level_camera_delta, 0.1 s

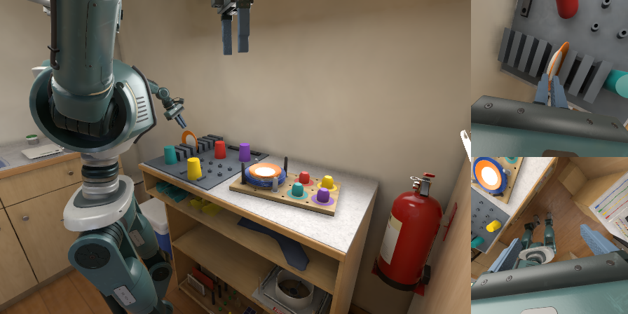R -1 -34 563, 0 100 0, 29 0 -96, 110. L -306 323 1314, 43 89 15, -47 36 -81, 7. Base. Camera 1341, -1 37 93, 100 2 0

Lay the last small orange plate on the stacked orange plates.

R500500500 L498502505501502501502
